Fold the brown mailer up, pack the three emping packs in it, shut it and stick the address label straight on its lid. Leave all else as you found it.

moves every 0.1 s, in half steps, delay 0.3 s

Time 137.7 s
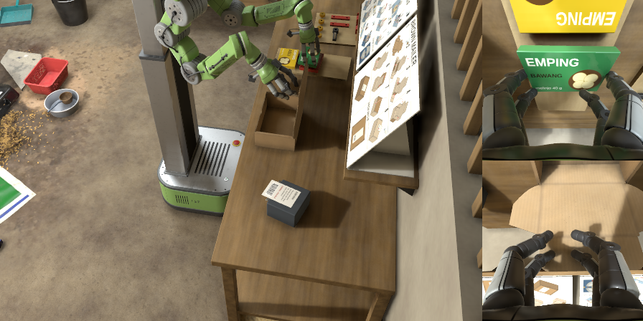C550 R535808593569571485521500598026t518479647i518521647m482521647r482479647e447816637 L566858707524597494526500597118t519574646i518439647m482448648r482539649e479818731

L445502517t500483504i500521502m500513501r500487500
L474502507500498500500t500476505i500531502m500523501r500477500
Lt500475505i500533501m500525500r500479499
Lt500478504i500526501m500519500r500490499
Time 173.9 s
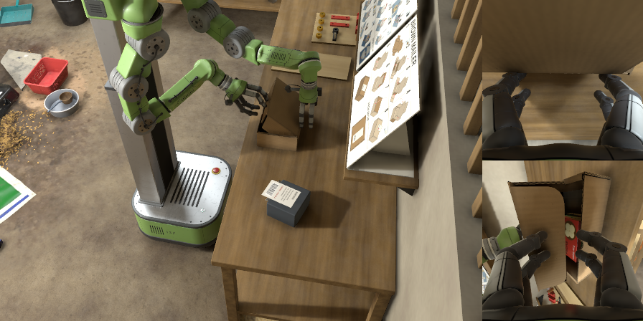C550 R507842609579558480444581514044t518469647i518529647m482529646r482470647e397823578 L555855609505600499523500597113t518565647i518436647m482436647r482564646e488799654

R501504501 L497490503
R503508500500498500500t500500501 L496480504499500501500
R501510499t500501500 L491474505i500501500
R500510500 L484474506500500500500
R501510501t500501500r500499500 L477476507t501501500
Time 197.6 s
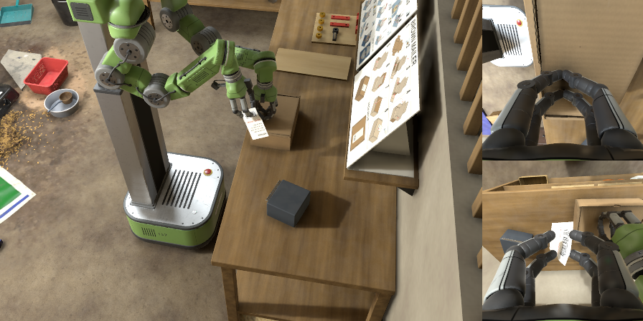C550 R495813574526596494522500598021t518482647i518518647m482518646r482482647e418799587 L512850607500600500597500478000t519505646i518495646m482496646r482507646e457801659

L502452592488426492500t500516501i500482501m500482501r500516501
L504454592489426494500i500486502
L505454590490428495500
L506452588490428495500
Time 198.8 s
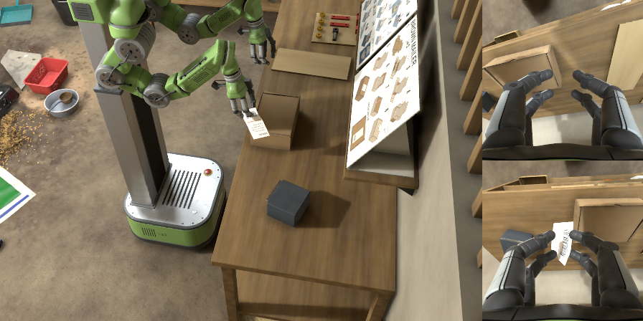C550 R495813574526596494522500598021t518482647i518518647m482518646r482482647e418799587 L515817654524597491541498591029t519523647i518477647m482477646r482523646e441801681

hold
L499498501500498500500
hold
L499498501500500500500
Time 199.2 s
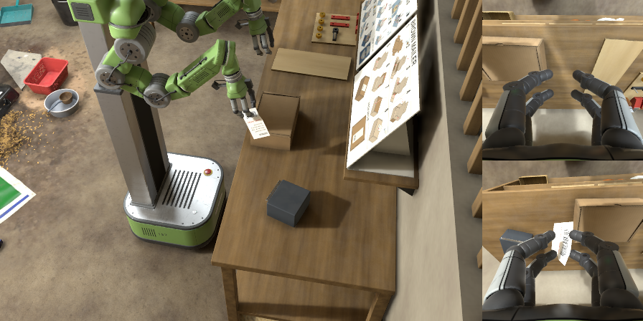C550 R495813574526596494522500598021t518482647i518518647m482518646r482482647e418799587 L515813661527596493523500597029t519523647i518477647m482477646r482523646e439800682

L497500500
B500502500
B500504500
B501505500
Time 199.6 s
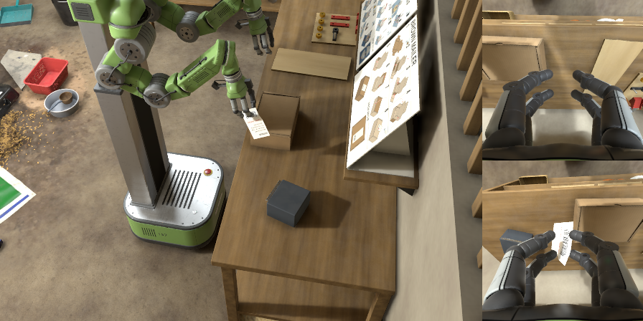C550 R495813574526596494522500598021t518482647i518518647m482518646r482482647e418799587 L515813661527596494522500598029t519523647i518477647m482477646r482523646e440799682

B501506499
B501507499
B500508499
B501508500
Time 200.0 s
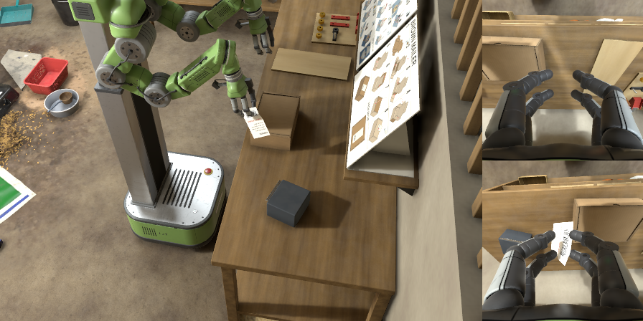C550 R496813575526596494522500598021t518482647i518518647m482518646r482482647e419799589 L516813663527596494522500598029t519523647i518477647m482477646r482523646e440800684

B501509500
B501510499
B501511499
B501511499
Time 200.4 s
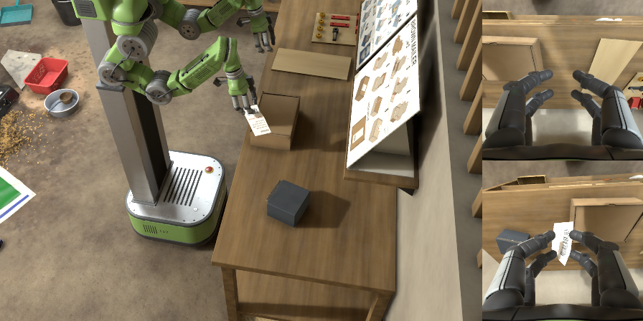C550 R497813578526596494522500597021t518482647i518518647m482518646r482482647e419799592 L517813666527596494522500597029t519523647i518477647m482477646r482523646e441800687

B501511499
B501511499
B501511499
B501510499
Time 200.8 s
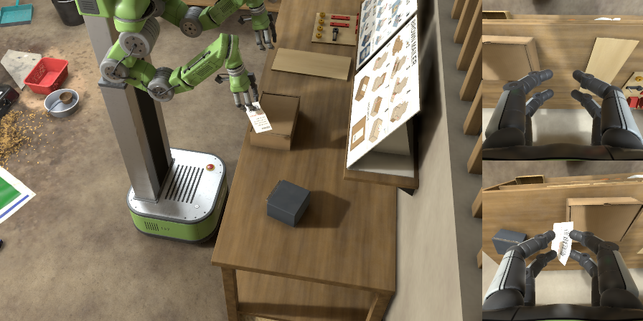C550 R498813582526596494523500597021t518482647i518518647m482518646r482482647e421799596 L518813669527596494523500597029t519523647i518477647m482477646r482523646e442800691

B501509499
B501509500
B501508500
B501507500
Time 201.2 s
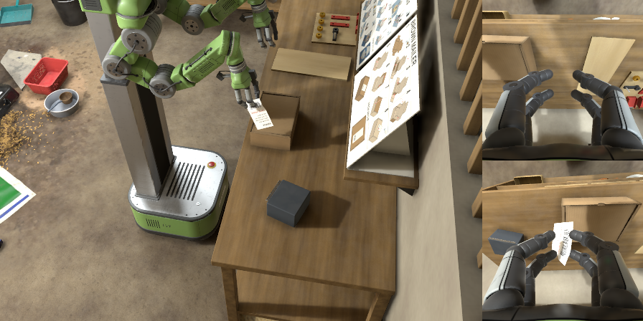C550 R499813585526596494523500597021t518482647i518518647m482518646r482482647e422799600 L519813673527596494523500597029t519523647i518477647m482477646r482523646e444800695

B501506499
B500505499
B500503500
hold
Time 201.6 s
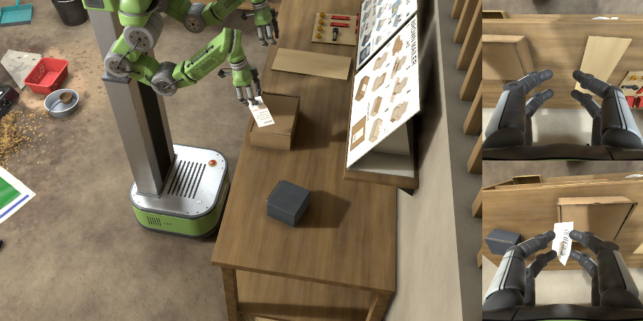C550 R500813589526596494523500597021t518482647i518518647m482518646r482482647e423799603 L521813676527596494523500597029t519523647i518477647m482477646r482523646e445800698

B500501500
B500502499
B500504499
B501505500
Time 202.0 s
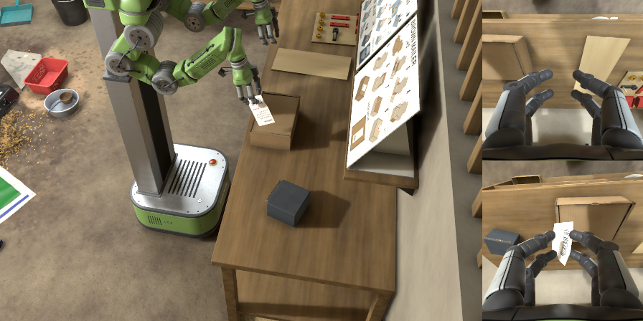C550 R500813590526596494523500597021t518482647i518518647m482518646r482482647e423799604 L521813677527596493523500597029t519523647i518477647m482477646r482523646e446800699

B501507500
B501509500
B501510499
B501510499
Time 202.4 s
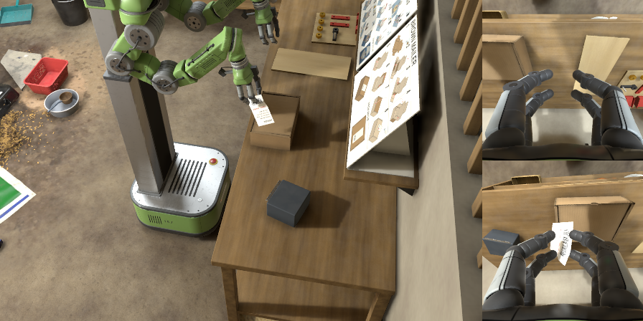C550 R501813591526596494523500597021t518482647i518518647m482518646r482482647e424799606 L522813678527596494523500597029t519523647i518477647m482477646r482523646e446800700

B501510499
B501510499
B501509499
B501507500
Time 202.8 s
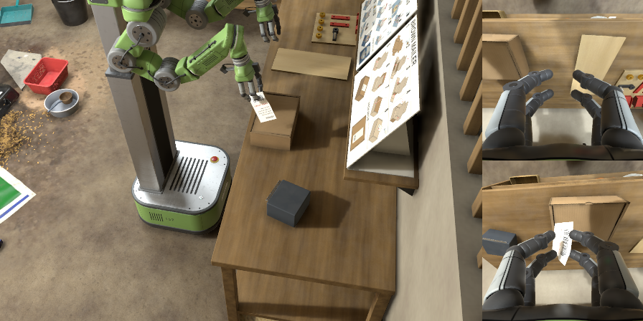C550 R502813595526596494523500597021t518482647i518518647m482518646r482482647e425799609 L523813682527596493523500597029t519523647i518477647m482477646r482523646e447800704

B500506500
hold
B500502500
hold
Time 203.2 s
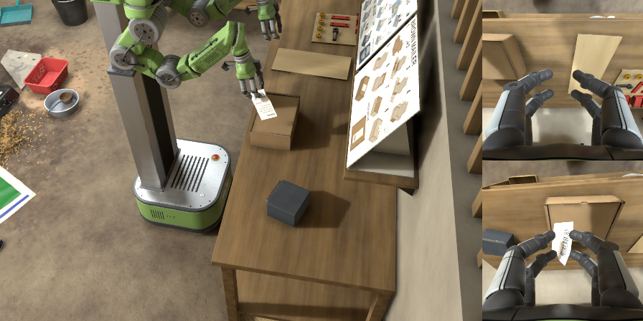C550 R503813598526596493523500597021t518482647i518518647m482518646r482482647e426799613 L524813686527596493523500597029t519523647i518477647m482477646r482523646e449800707

hold
hold
hold
hold
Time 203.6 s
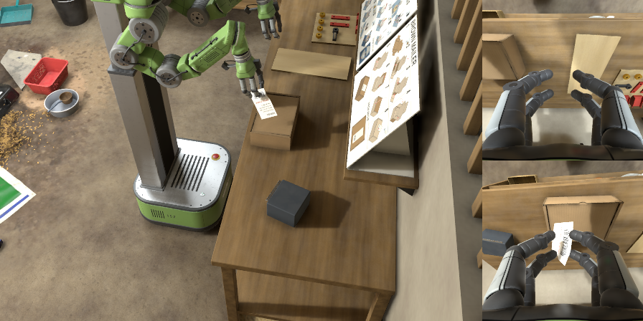C550 R503813599526596494523500597021t518482647i518518647m482518646r482482647e426799614 L524813686527596493523500597029t519523647i518477647m482477646r482523646e449800709

hold
hold
hold
R501506504487488501500 L503506476503516503500t500499500i500501500m500501500r500499500
R504512510474476501500 L508512452504532504500t500495500i500505500m500505500r500496500
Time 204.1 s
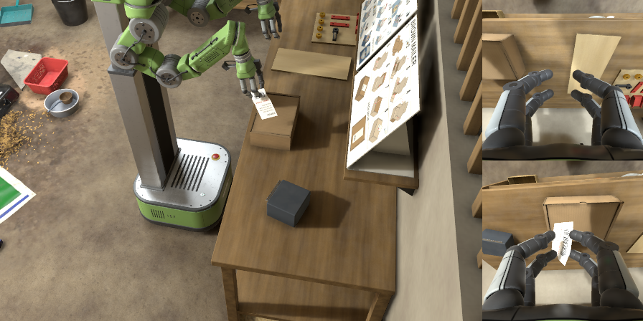C550 R503813599526596494523500597021t518482647i518518647m482518646r482482647e426799614 L524813686527596493523500597029t519523647i518477647m482477646r482523646e449800708

R505516512467468502500 L512514441505540506500
R505516512467468502500 L510514443505540506500t500495500i500505500m500505500r500496500
R502518511469470501500 L510512443504540504500t500495500i500505500m500505500r500496500
R502516511470470502500 L510512443504540504500t500495500i500505500m500505500r500496500
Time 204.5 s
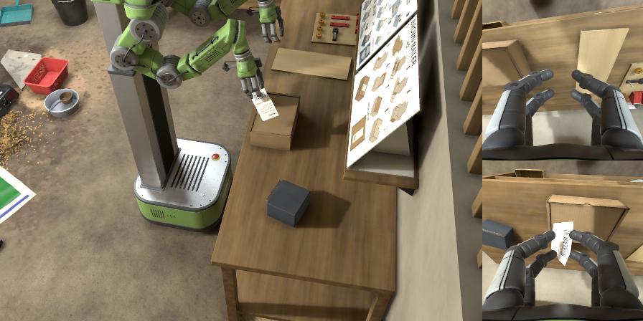C550 R504815600527595485513512599021t518482647i518518647m482518646r482482647e426801615 L526815680523597492537499593024t519520647i518479647m482480647r482521646e451799707

R502516511470468502500 L510514443504540504500t500495500i500505500m500505500r500496500
R503516513469468501500 L510514443504540504500t500495500i500506500m500505500r500496500
R503518513469470501500 L511514440504540504500t500495500i500506500m500505500r500496500
R502516511467470502500 L512512441504538504500t500495500i500506500m500505500r500496500
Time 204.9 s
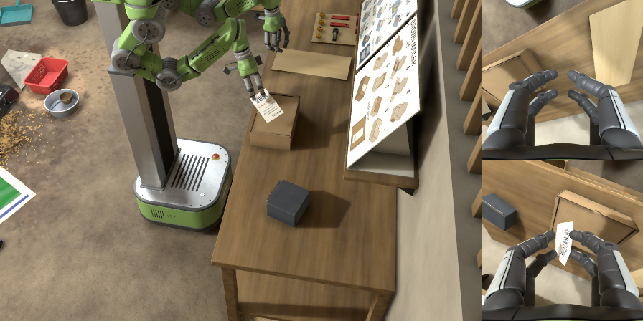C550 R505818602530591471490534594021t518482647i518518647m482518646r482482647e423805616 L528818668516598490562497578012t519514647i518485647m482485647r482516646e458797703

R504516510467470502500 L510514443504538504500t500495500i500506500m500505500r500496500
R504518510469470501500 L510514443502540506500t500496500i500505500m500505500r500495500e532478466
R502518511470468502500 L511514440502540506500m500504500r500495500e532472466
R502518511470468502500e482508495 L511514440504540504500m500503500r500495500e530468465
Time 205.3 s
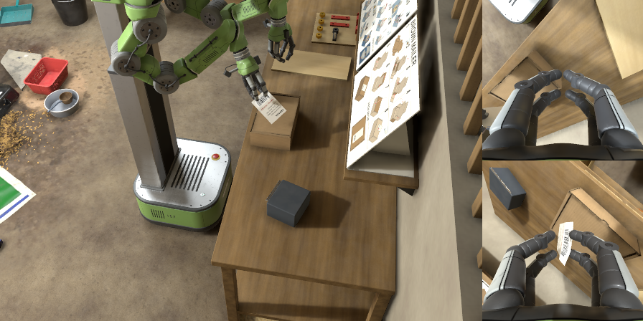C550 R507822604537583458470554579021t518482647i518518647m482518646r482482647e419809617 L531821656509599491581498558000t519507647i518492647m482491647r482512646e465794697

R502518511469470501500e469514490 L510514443504540504500i500505498m500502499r500499499e531474462
R502518511469468501500 L510514443504540504500t500495497i500509496m500506497r500495497e534478459
R501518510469468501500 L512514441504540504500i500508496e534478457
R502516509469470501500 L511514440504540504500t500495498r500495498
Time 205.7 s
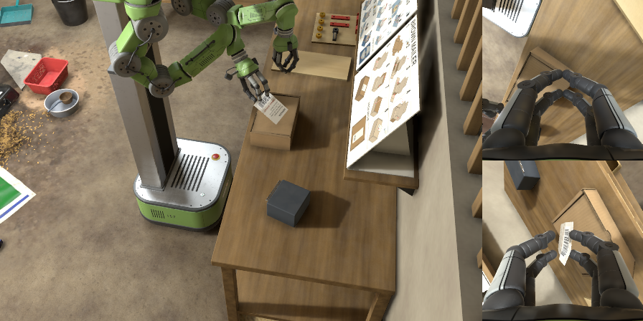C550 R508825606546573450453568557021t518482647i518518647m482518646r482482647e414812615 L534825643502600493595501532000t519506647i518493648m482494647r482508647e471789690

R504516510469470501500 L511512440504540504500
R504516510469468501500 L510512443504538504500
R502518511470468502500 L512514444504538504500i500507497
R501516510473472503500 L509512450501534504500
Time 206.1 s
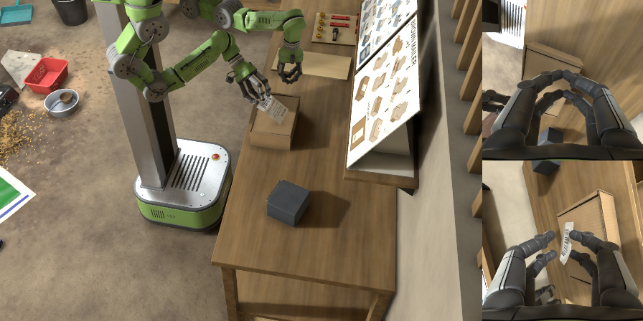C550 R509829607557562446443577528021t518482647i518518647m482518646r482482647e407815613 L536828631496600497600505504000t519506647i518494647m482495646r482508646e479783681

R501510507482482500500 L505506466500524503500
L502502487t500496498i500506497
R497500503499498499500 L500500500
R497498503 L498500504499500499500
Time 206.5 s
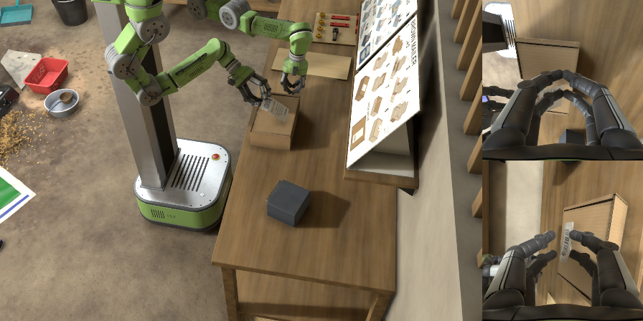C550 R510832609566553447439579502021t518482647i518518647m482518646r482482647e401816609 L538831621491600502598509482000t519506647i518494647m482495646r482508646e486777670

L499498501
Lt500497498
Lr500496498
Li500506497
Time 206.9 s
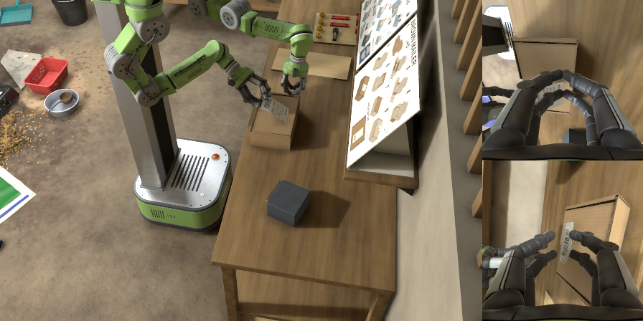C550 R510832609569550447439579497021t518482647i518518647m482518646r482482647e400816608 L539831619491600502597509477000t519506647i518494647m482495646r482508646e487776669

hold
R498498504 L498498504i500505498
L497498505t500497498m500504498
hold
R500500503
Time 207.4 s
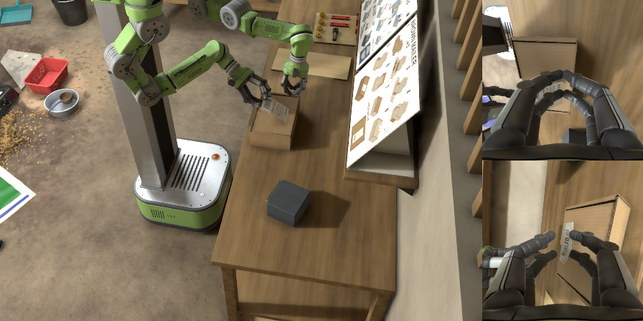C550 R510832609568551447439579497021t518482647i518518647m482518646r482482647e400816608 L539831619491600502597509477000t519506646i518494647m482495646r482508646e487776669

hold
Lt500497499
Li500504498
L499500501
R500506500 L492504488
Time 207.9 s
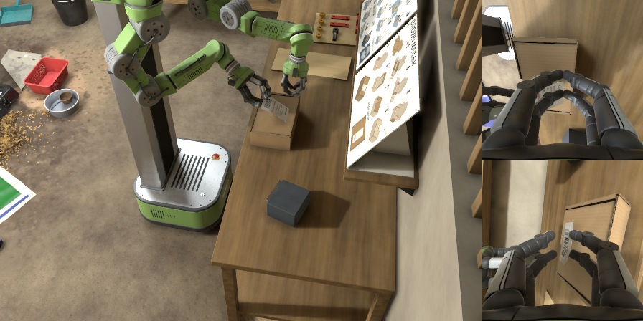C550 R511833609568550447439579497021t518482647i518518647m482518646r482482647e400816608 L539831619491600502597509477000t519506646i518494647m482495646r482508646e486777669

R506516498 L486512469r500497499
R506524498 L480516456
R504526499 L480518453
R499524501 L478522458
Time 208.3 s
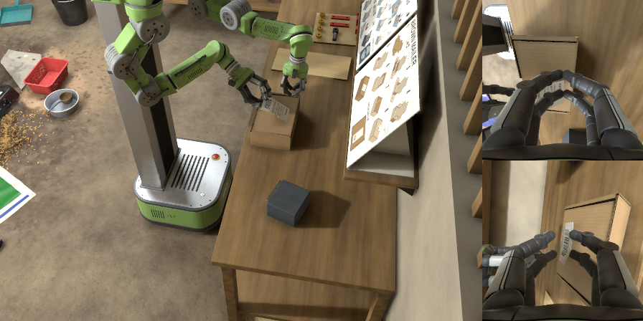C550 R511834609568550447439579497021t518482647i518518647m482518646r482482647e400816608 L538832617491600502597509477000t519506646i518494647m482495646r482508646e486777668

R493526504 L479526465t500498498
R491524505 L479532470
R493524504 L480538475
R496518501 L484542485
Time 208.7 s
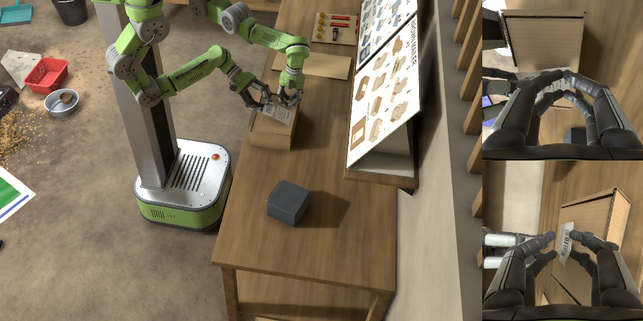C550 R512839609568551447439579497021t518482647i518518647m482518646r482482647e400817609 L534837608491600503597509477000t519506646i518494647m482495646r482508646e486777663

L490540495t500497499
L496538501
L497532503
L500526503
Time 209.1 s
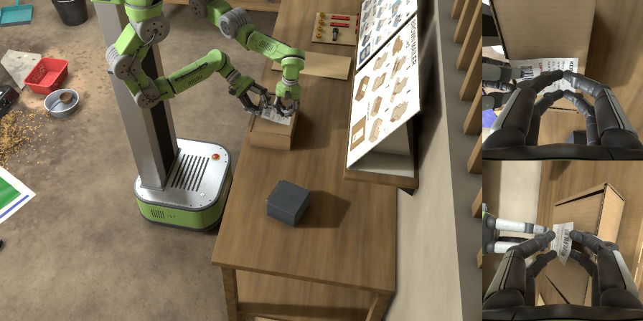C550 R511843609568550447439580497021t518482647i518518647m482518646r482482647e399818608 L531844603491600503597509477000t519507645i518494646m482495646r482508646e485781659

R497498503 L498524504t500496499i500505498m500505498r500495498
L496526504t500491496i500515493m500514493r500488494
Lt500485494i500523488m500522488r500480490
Lt500485493i500524487m500522487r500479489
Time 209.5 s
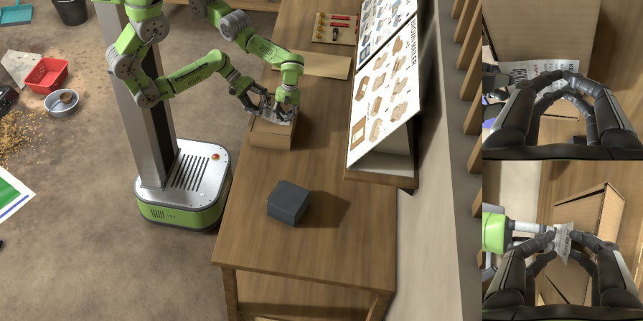C550 R511843609569550447439580497021t518482647i518518647m482518646r482482647e399818608 L531850603492600502597508477000t519506645i518493646m482495646r482507645e485783659

L497526505m500522488
Lt500486493
hold
hold
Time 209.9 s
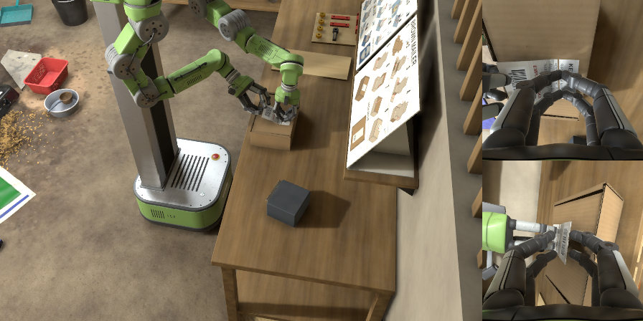C550 R510843609569550447440580497021t518482647i518518647m482518646r482482647e399818608 L531850603492600502597508477000t519504645i518494646m482496645r482506645e485783659

Lt500485494i500525488
R504500499
R506502498
Li500526487
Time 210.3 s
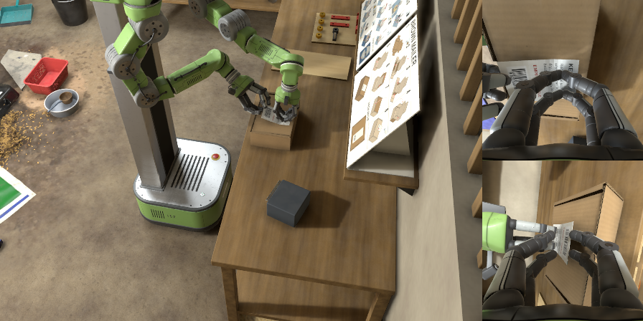C550 R510843609569550447440580497021t518482647i518518647m482518646r482482647e399818608 L531850603492600502597508477000t519504645i518494646m482496645r482506645e485783659

hold
hold
R496500501
R491500502
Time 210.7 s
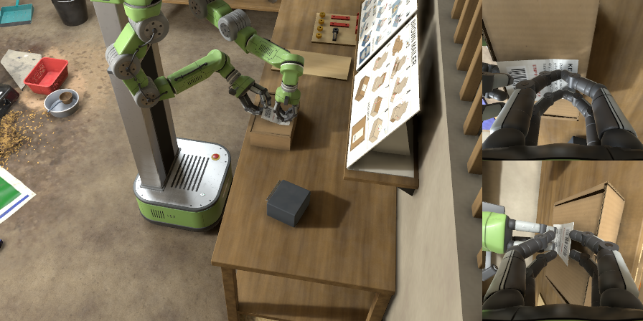C550 R511844609569550447439580497021t518482647i518518647m482518646r482482647e399818608 L531850602493600502597508477000t519503645i518493646m482496646r482506645e485783659

R487500503
R486500502
R484500503
R483498505
R487500503
